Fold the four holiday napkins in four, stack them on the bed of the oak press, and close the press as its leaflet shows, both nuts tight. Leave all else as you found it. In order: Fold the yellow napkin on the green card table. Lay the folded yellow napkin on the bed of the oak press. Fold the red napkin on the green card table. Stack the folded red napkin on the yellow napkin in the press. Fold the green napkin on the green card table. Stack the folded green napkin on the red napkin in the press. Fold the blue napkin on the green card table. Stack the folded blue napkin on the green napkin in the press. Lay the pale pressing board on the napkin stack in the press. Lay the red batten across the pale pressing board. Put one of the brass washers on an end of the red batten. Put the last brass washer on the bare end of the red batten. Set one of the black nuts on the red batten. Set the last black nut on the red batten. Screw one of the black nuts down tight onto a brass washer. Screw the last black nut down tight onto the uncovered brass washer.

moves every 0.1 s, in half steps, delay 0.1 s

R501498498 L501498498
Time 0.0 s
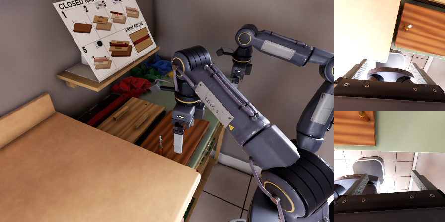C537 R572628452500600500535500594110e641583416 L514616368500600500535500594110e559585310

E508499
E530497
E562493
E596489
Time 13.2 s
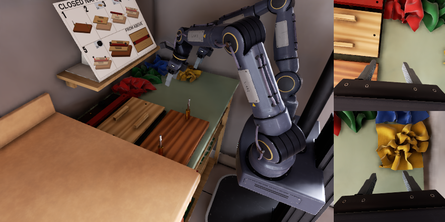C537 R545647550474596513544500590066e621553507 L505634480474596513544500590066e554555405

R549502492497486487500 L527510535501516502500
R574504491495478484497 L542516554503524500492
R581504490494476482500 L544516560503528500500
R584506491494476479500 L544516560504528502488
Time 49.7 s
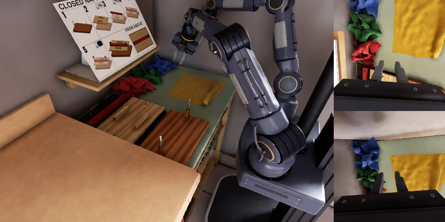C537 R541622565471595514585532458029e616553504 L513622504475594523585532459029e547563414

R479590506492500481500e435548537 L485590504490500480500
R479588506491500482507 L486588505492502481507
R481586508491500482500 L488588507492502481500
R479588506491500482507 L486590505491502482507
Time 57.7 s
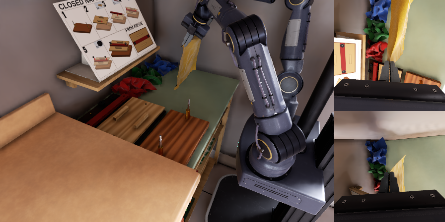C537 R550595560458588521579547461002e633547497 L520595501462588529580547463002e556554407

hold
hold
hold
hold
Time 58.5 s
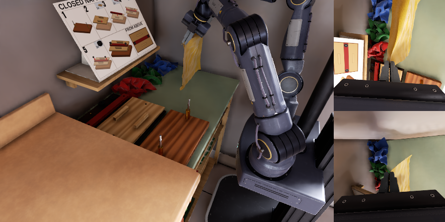C537 R550595560457588521579548461002e634546496 L520595501462587530580548463002e557554407

hold
hold
hold
hold
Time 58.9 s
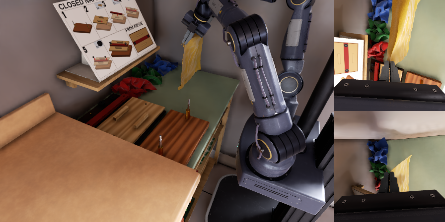C537 R550595560457588521579548461002e634546496 L520595501462587530580548463002e557554407

hold
hold
hold
hold
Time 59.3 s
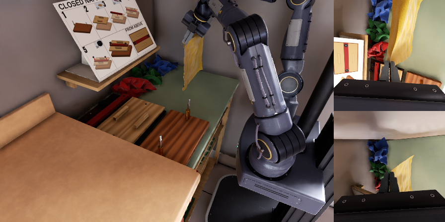C537 R550595560457588521579548461002e634546496 L520595501462587530580548463002e557554407

hold
hold
hold
hold
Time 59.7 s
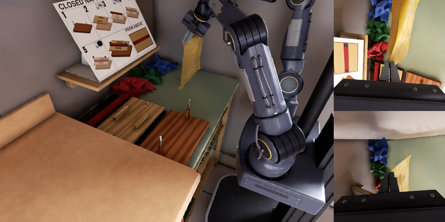C537 R550595560457588521579548461002e634546496 L520595501462587530580548463002e557554407

hold
hold
hold
hold
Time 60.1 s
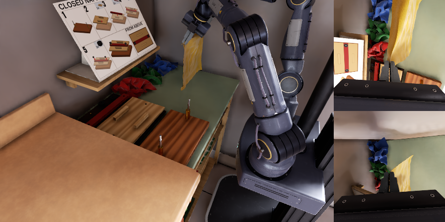C537 R550595560457588521579548461002e634546496 L520595501462587530580548463002e557554407

R502516496 L502516496497500500500
R503532498499500496500 L502532496494498499500
R503540498498500494500 L502540496493498498500
R505540496498500494500 L504540495492498496500
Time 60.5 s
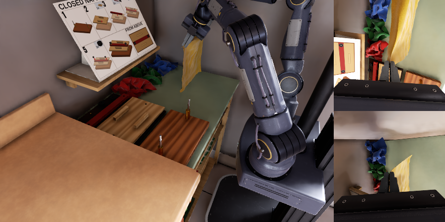C537 R550599560459589520580546461002e634546496 L520599500462588527580546462002e556554407

R515540491497500492500 L514540489494498495500
R525538486497500492500 L525538483495500494500
R532538483497500492500 L531538481495500491500
R532538483495500491500 L532540483495500491500
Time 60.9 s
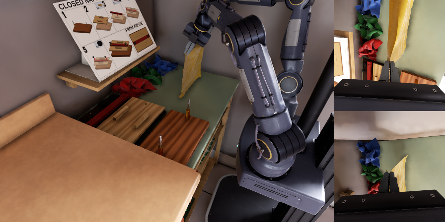C537 R553608558463591518582541460002e633547497 L524608498465591522582541460002e556555408

R534540481494500489500 L534540481495500491500
R537538479494500489500 L535538480495500491500
R538536478495500491500 L537536479496500488500
R540536479495500491500 L538536478496502488500
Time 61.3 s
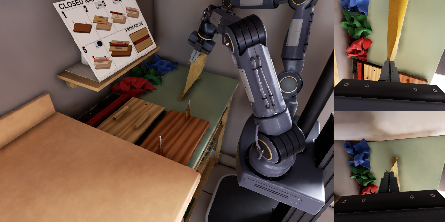C537 R561617555470594515585533458002e636546496 L531617495472594519585534459002e556554406

R538538481494500489500 L538538478494502489500
R537536479496500488500 L540538479494500489500
R537538479496500488500 L538540481494500489500
R538538478495500491500 L538538478495500491500
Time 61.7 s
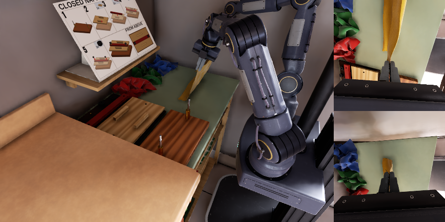C537 R568625551478597512587525457002e638546495 L539625491480597516587525458002e555554405

R540538479494500489500 L538538478495500491500
R540536479494500489500 L540536479496500488500
R538536481494500489500 L537538479496500488500
R537536479494500489500 L537538479494500489500
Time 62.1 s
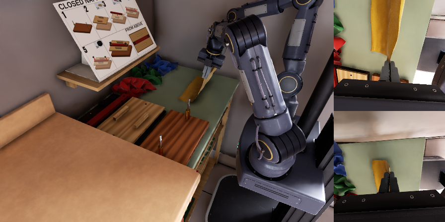C537 R577634547485599507588517457002e640546494 L547633487487598512589517457002e555554404

R537536479496500488500 L537538479494502489500e488508504
R540538479497500490500 L540538479494500489500
R540538479495500491500 L538538478494500489500
R540536479494500489500 L540536479494500489500
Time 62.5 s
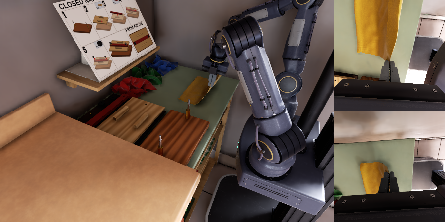C537 R584642543492600504589509456002e640546494 L555642483494599508590509456002e553555405

R538536478494500489500 L538538481496500488500
R535534480495500491500 L535536480497500490500
R525522486498500494500 L523522484498502494500
hold
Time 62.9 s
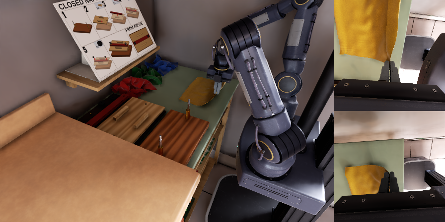C537 R592649540499600500590501456002e639546495 L562650480501600505590501456002e552556407

hold
hold
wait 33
R523500487 L523500487
R544502476499500498500 L544502476
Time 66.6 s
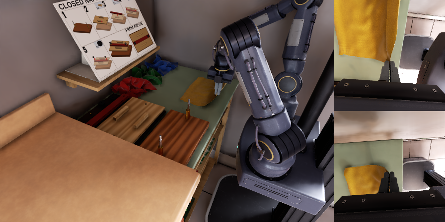C537 R592650539500600501590501456002e639546495 L563650479502600505589501455002e552556407

R558502470 L558502470500498500500
R552502472 L552502472499498498500
R531500484 L529502482
R509500493 L509500493
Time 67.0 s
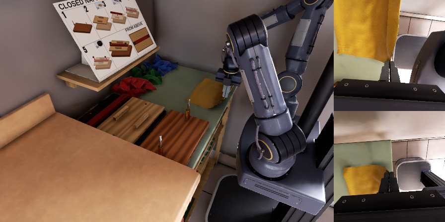C537 R602651535500600500590500456002e647545490 L573651474502600505590500456002e556554405

L500500497
R500498497
hold
hold
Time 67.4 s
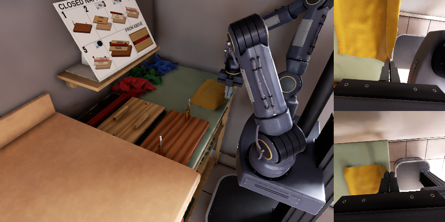C537 R604651534500600500590500456002e648545490 L574651474503600504590500456002e556553405

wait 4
R476470511502500506500 L475470510502500506500
R450442524506500511500 L450442524507500512500
R436428529508500514500 L436428529508500514500
R435430527508500517500 L438430528507500515500
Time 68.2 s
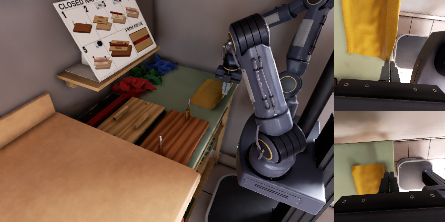C537 R598645537496600502590504456002e649545489 L569645476498600506590504456002e556552403

R436430529508500517500 L436430529508500517500
R436430529507500515500 L439430529508500517500
R438428528507500515500 L436430529508500517500
R436428529508500517500 L436428529507500515500
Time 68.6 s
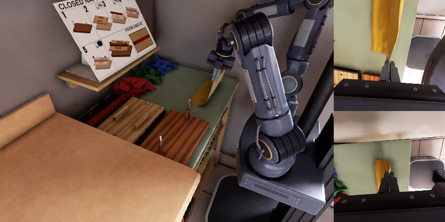C537 R585631543486599507589516456002e648545490 L555631483488599512589516457002e557551401

R438432528509500515500 L438432528508500514500
R436430529508500514500 L436432529509498515500
R435440530508500514500 L435442530507498515500
R432450533507500515500 L433450531505500514500
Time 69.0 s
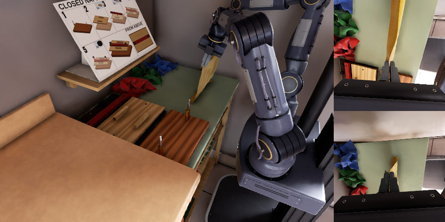C537 R571616550475596512586528458002e644545492 L542616489477596517586528458002e557551402

R430456534505500514500 L429454532508500514500
R430456531507500512500 L430456531508500514500
R430454531507500512500 L430454531507500512500
R432458530507500512500 L433458531507500512500
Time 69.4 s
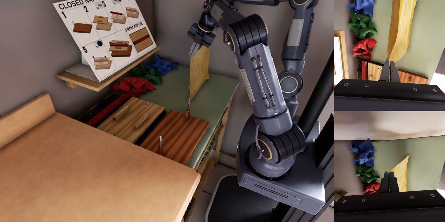C537 R557606557467593516583537459002e635546496 L527606497468592521583538460002e556554406

R441476528506500511500 L439476529507500512500
R448492525506500511500 L448494525506500511500
R452500522506500511500 L450500521505500509500
R453502521505500509500 L453502521505500509500
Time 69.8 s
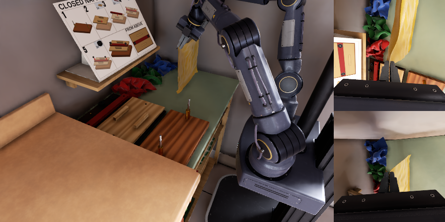C537 R543601564459589520580545461002e626548500 L514601503461589525580546461002e554558413

R453502521505500509500 L453502521505500509500
R456502521505500509500 L455502520505500509500
R471500512 L471500512
hold
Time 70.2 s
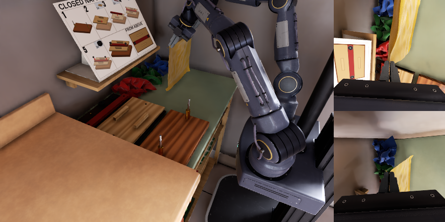C537 R533602569454586522577551462002e619551503 L504602508456586527577552463002e552563418

hold
hold
hold
R500498497
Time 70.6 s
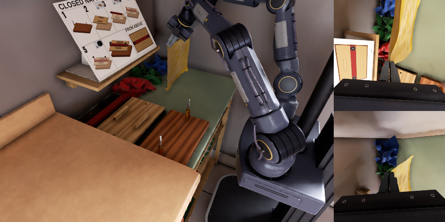C537 R532602569453585523577552462002e618551504 L502602509455585527577552463002e552564419

hold
hold
hold
hold
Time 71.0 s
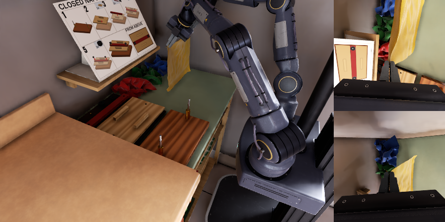C537 R532602569453585523577552462002e618551504 L502602509455585527577552463002e552564419

hold
hold
hold
hold
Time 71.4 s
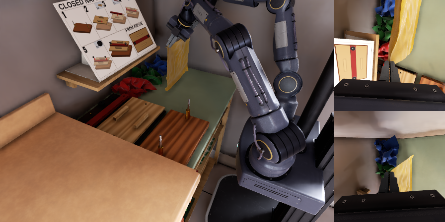C537 R532602569453585523577552462002e618551504 L502602509455585527577552463002e552564419

hold
hold
hold
hold
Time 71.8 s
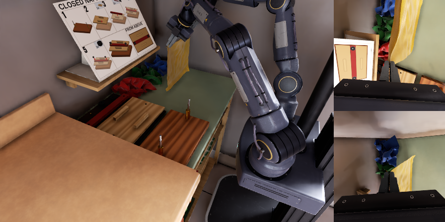C537 R532602569453585523577552462002e618551504 L502602509455585527577552463002e552564419

hold
hold
hold
hold
hold
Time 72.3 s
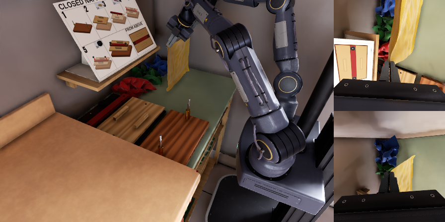C537 R532602569453585523577552462002e618551504 L502602509455585527577552463002e552564419

hold
hold
hold
hold
R513520490500502497500 L513522490500498497500
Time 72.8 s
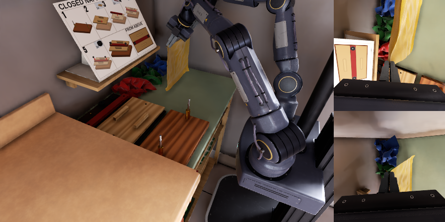C537 R532602569453585523577552462002e618551504 L502602509455585527577552463002e552564419

R529540482498502494500 L529542482498498494500
R557538469495500491500 L555542470494500489500
R581528458495500486500 L579530459493500485500
R593522451493500485500 L594524452493500485500e508470458
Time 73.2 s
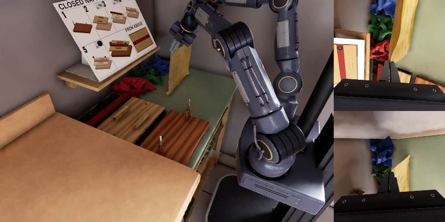C537 R538609566457588522578548461002e622550502 L508609506459587525579548463002e552561415

R593524451492500483500 L596522451493500485500
R590524453492500483500 L592524452492500483500
R590528453492500483500 L590528453491502482500
R577538458491500485500 L578540460492502483500
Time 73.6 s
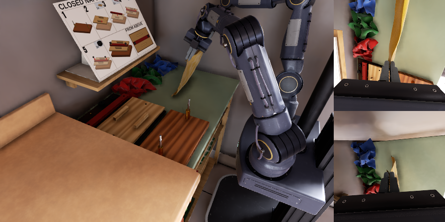C537 R557614557467593517583537459002e635546496 L528614496469593521584537461002e555554406

R563554467491500482500 L562554469492500483500
R555562473491500482500 L554564471492500483500
R552562472492500483500 L552562472492500483500
R554562471492500483500 L554560471492500483500
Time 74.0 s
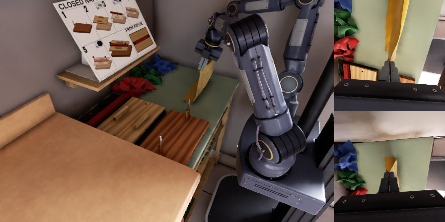C537 R571625550478597511587524457002e641545493 L542625490480597516587525458002e555553403

R554560471492500483500 L555560473492502483500
R554560471492500483500 L554562471492502483500
R552560472493500485500 L554562471492500483500
R554562471492500483500 L554562471492500483500
